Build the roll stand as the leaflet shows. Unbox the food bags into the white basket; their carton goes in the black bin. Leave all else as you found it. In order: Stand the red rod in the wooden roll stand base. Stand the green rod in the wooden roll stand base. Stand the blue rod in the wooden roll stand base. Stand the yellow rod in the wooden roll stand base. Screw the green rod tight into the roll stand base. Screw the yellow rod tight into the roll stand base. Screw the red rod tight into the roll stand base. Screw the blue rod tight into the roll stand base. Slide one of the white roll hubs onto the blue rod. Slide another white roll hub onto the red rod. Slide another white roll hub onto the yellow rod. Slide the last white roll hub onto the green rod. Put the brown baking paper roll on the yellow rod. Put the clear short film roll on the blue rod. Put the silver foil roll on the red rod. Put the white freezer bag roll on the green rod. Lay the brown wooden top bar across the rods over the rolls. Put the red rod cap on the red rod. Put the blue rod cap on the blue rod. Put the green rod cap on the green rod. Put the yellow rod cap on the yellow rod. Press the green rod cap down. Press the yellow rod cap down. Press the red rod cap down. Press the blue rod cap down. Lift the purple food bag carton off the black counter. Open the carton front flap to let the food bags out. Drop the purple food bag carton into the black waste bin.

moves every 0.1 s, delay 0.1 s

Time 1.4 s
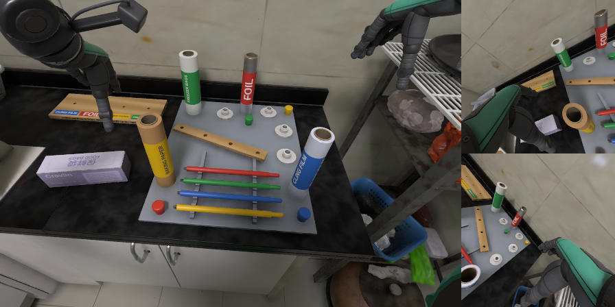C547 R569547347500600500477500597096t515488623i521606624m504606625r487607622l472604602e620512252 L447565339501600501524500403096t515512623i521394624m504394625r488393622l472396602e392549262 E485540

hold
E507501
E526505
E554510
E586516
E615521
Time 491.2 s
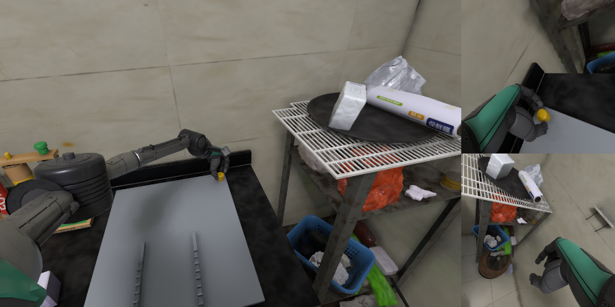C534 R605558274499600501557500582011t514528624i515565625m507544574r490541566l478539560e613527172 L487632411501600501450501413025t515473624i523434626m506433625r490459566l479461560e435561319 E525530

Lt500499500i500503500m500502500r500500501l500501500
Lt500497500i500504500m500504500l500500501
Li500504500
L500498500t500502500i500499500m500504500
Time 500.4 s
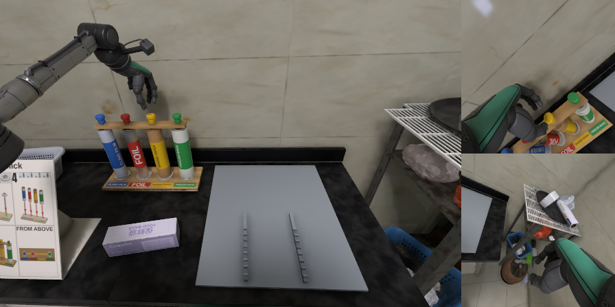C534 R605558274499600501557500582011t514528624i515565625m507544574r490541566l478539560e613528172 L435562417500600501482501402034t515477624i524429626m506429625r490459565l478460558e410535314 E525530

hold
Ll500501501
hold
hold
L500499499t505499501i500496500m500499500
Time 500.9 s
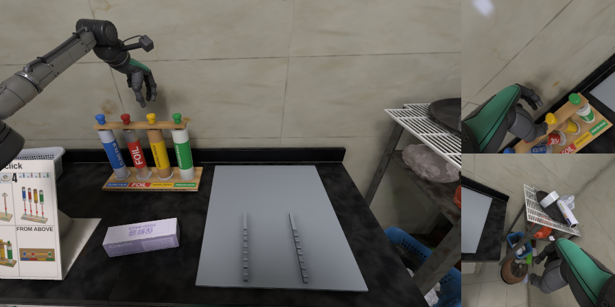C534 R605558274499600501557500582011t514528624i515565625m507544574r490541566l478539560e613528172 L435562417500600501482501402034t515477624i524429626m506429625r490460566l478461560e410535314 E525530

Lt529485498i502477499m501487503r500500505l501500501
Lt548464485i502455492m500459502r499490535l500500514
Lt545447468i502440475m499441492r494448553l492477540
Lt518440457i501455474m498442478r493405528l483436536
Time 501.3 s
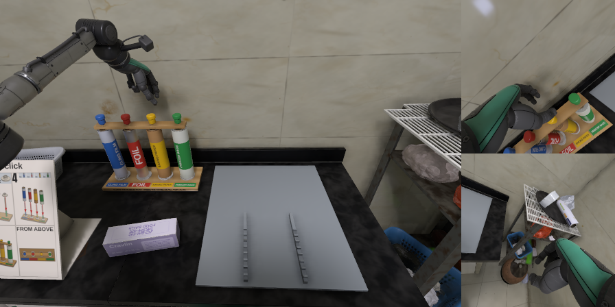C534 R605558274499600501557500582011t514528624i515565625m507544574r490541566l478539560e613528172 L435562417500600501482501402045t570434603i526372611m506376624r487429617l476451592e410535314 E525530

Lt492451462m498465480r495414498l479424511
Lt486474480i500492492m499485489l488445487
Lt491493496i499500501m500498498r500490493l497479487
Lt498508507i494520517m499519511r500506504l500496497
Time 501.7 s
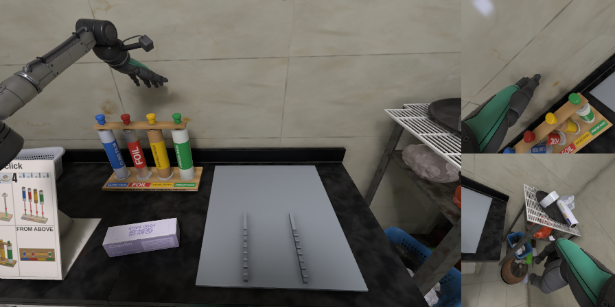C534 R605558274499600501557500582011t514528624i515565625m507544574r490541566l478539560e613528172 L435562417500600501482501402028t559398575i526358599m504353608r483363605l459383590e410535314 E525530

Lt495522513i490552529m499571514r502542516l502516510
Lt484534512i492579522m501595479r505584496l511559509
Lt471542501i497570507m503572456r506582460l517575479
Lt472535494i502543496m502529456r505547451l513553460
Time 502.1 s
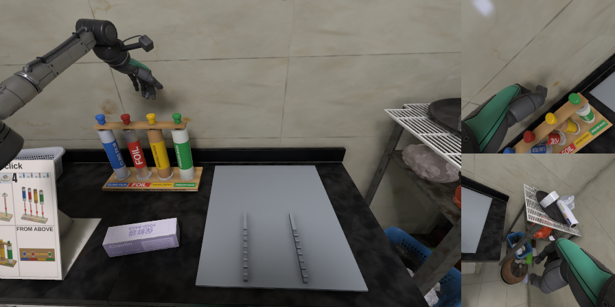C534 R605558274499600501557500582011t514528624i515565625m507544574r490541566l478539560e613528172 L435562417500600501482501402000t541432588i516436628m505451595r488449601l469444597e410535314 E525530

Lt481523495i501515497m501506480r502512470l509518467
Lt493509498
Lt497503498i500502500r500500494l501500494
L504500499502502499500m500500499
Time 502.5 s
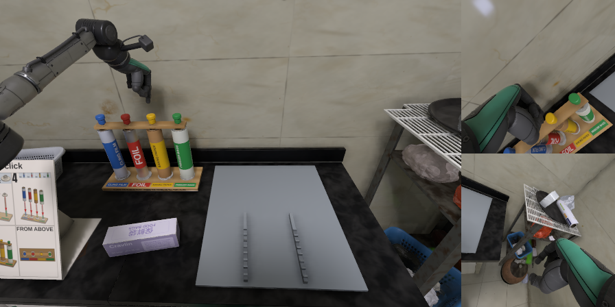C534 R605558274499600501557500582011t514528624i515565625m507544574r490541566l478539560e613528172 L435562417500600501482501402000t524454583i517450625m506457575r490460569l477462563e410535314 E525530

L511500498505506497500t499501499
L517500497508509495500t498501499i500501500
L521500496510511494500
L522501496511512494500t499501499
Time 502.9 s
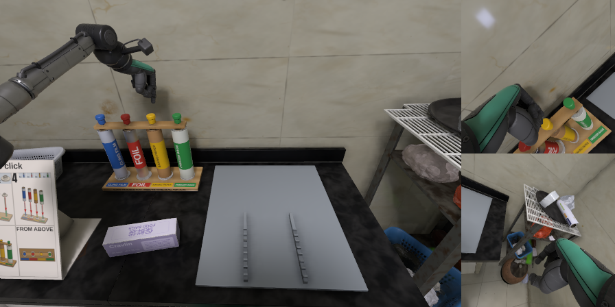C534 R605558274499600501557500582011t514528624i515565625m507544574r490541566l478539560e613528172 L443562416507599512470514406000t521456581i517452624m506456574r490460566l478461560e405538311 E525530

L523501496510512493500
L522501496509512492500
L521501496509512492500
L517505497508510493500
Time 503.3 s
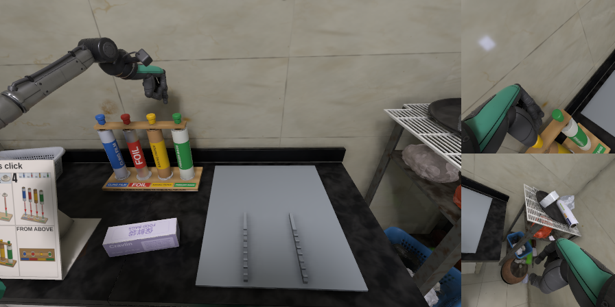C534 R605558274499600501557500582011t514528624i515565625m507544574r490541566l478539560e613528172 L451562415519596522458528414000t521456580i517453624m506456574r490460566l478461560e401541307 E525530

L511511498505506495500
L506514499502503497500
L503513500
L501510500
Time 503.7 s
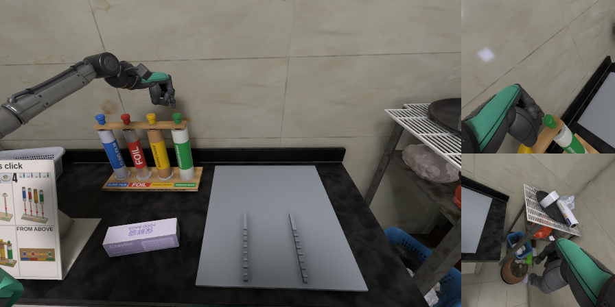C534 R605558274499600501557500582011t514528624i515565625m507544574r490541566l478539560e613528172 L455567415525594525454534418000t521456580i517453624m506456574r490460566l478461560e400543306 E525530

L500507500
L500504500
hold
hold
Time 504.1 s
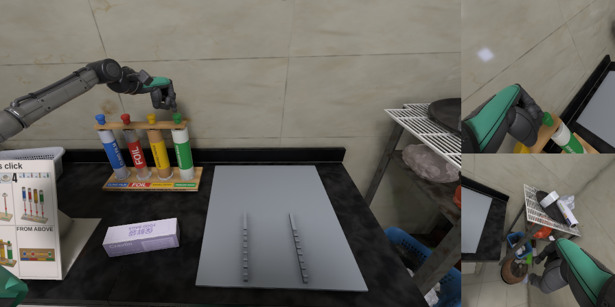C534 R605558274499600501557500582011t514528624i515565625m507544574r490541566l478539560e613528172 L455569415525594525454534418000t521456580i517453624m506456574r490460566l478461560e399543306 E525530

hold
L500501499
L500503499
L499505499
L499506500
L500506500
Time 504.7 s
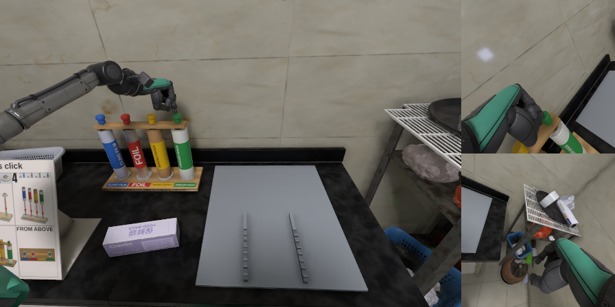C534 R605558274499600501557500582011t514528624i515565625m507544574r490541566l478539560e613528172 L454571414525594525454534418000t521456580i517453624m506456574r490460566l478461560e399544306 E525530

L500505500
L500506500
L500508500
L500511500i500498501
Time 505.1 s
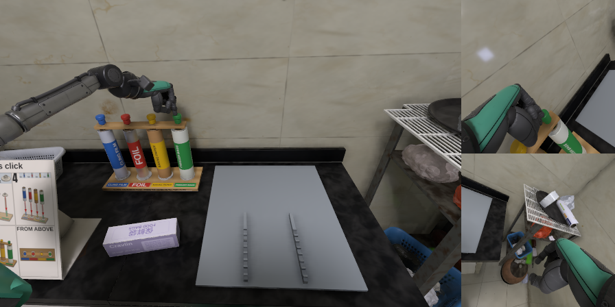C534 R605558274499600501557500582011t514528624i515565625m507544574r490541566l478539560e613528172 L455571415525593525455535418000t521456580i517453624m506456574r490460566l478461560e399544306 E525530

L500513501
L500515501
L500518501
L500520502i500501500
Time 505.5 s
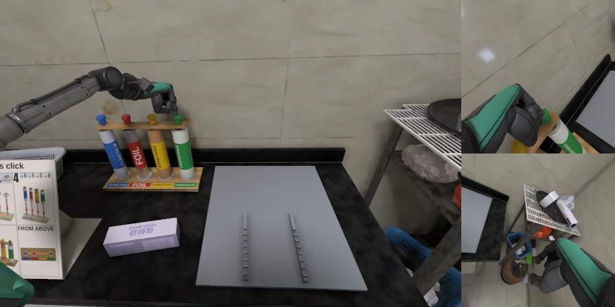C534 R605558274499600501557500582011t514528624i515565625m507544574r490541566l478539560e613528173 L454572415526593526455536418000t521456580i517451625m506456574r490460566l478461560e399544306 E525530

L501522502
L501524502i500501500
L501526502
L500503503498500501500i500501500
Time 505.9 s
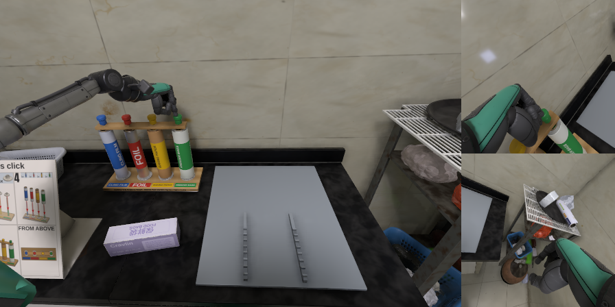C534 R605558274499600501557499582011t514528624i515565625m507544574r490541566l478539560e613528174 L454572415527592528456537419000t521456580i517451625m506456574r490460566l478461560e398545307 E525530

L501503504i500502499
Li500504499
hold
Li500499500
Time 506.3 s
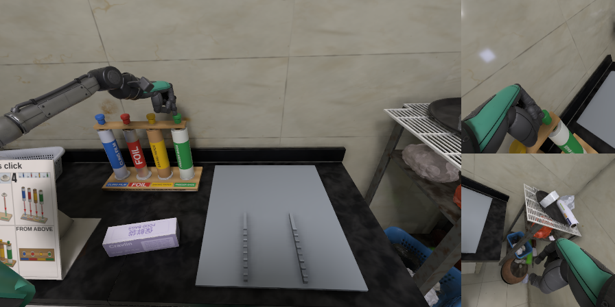C534 R605558274499600501557500582011t514528624i515565625m507544574r490541566l478539560e613528172 L455571415526593526455536418000t521456580i518454624m506456574r490460566l478461560e399544305 E525530

Li500498501
L500501500498501501500i500501500
L501494500
L494489501i499500500
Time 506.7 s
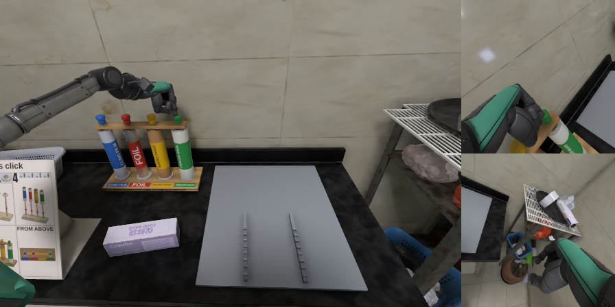C534 R605558274499600501557500582011t514528624i515565625m507544574r490541566l478539560e613528172 L455571414525593525454534418000t521456580i517453624m506456574r490460566l478461560e399544306 E525530

L480488501i500499500
L469492500
L465496500
L465501501
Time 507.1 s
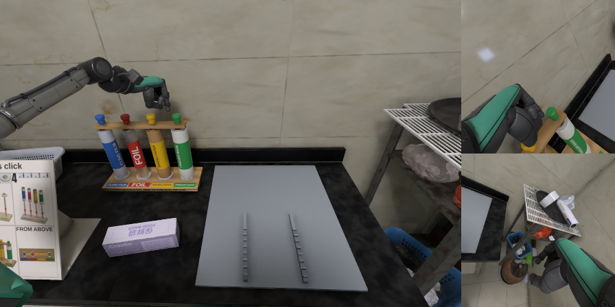C534 R605558274499600501557500582011t514528624i515565625m507544574r490541566l478539560e613528172 L446568415525594525454534418000t521456580i517453624m506456574r490460566l478461560e397543304 E525530

L466506502i500501500
L473508502
L487507501i500500501
L497504500
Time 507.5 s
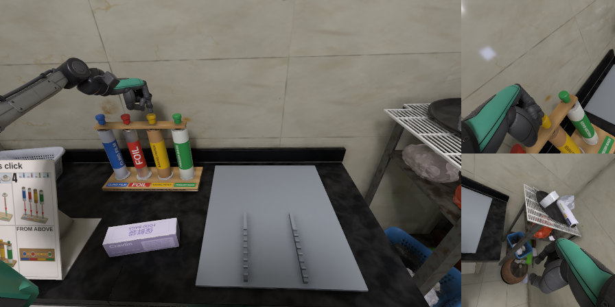C534 R605558274499600501557500582011t514528624i515565625m507544574r490541566l478539560e613528172 L434570416525594525454534418000t521456580i517453624m506456574r490460566l478461560e396544303 E525530

hold
hold
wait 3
L500501500
L500503500
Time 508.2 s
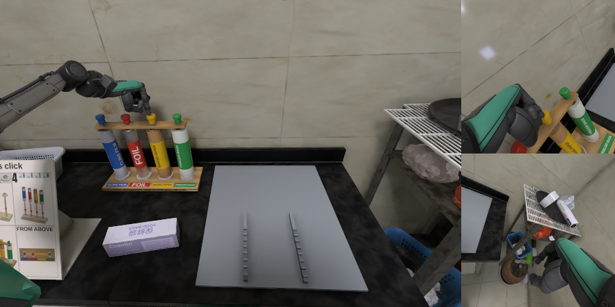C534 R605558274499600501557500582011t514528624i515565625m507544574r490541566l478539560e613528172 L434571416525594525454534418000t521456580i518453624m506456574r490460566l478461560e396544303 E525530

L500505500
R500500500 L500506500
L500508500
L500510500i499498501
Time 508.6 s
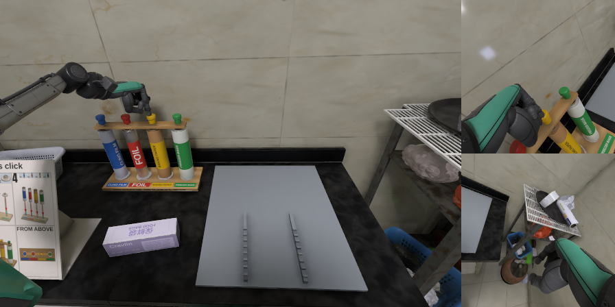C534 R605558274499600501557500582011t514528624i515565625m507544574r490541566l478539560e613528173 L434572416525593525455535418000t521456580i518453624m506456574r490460566l478461560e396544303 E525530

L500512501
L500515501
L500517502
L500520502i500501500
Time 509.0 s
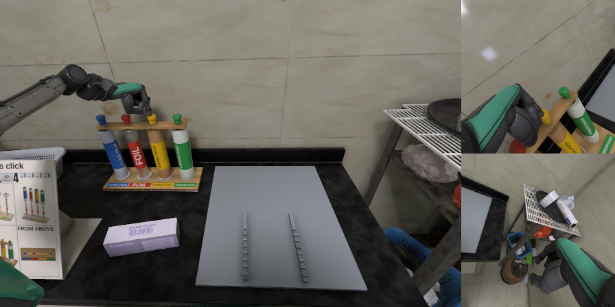C534 R605558274499600501557500582011t514528624i515565625m507544574r490541566l478539560e612528173 L433572416526593527455536418000t521456580i517450625m506456574r490460566l478461560e395545303 E525530

L500522502
L500523502
L499503504500500500500
L500503504498500501500
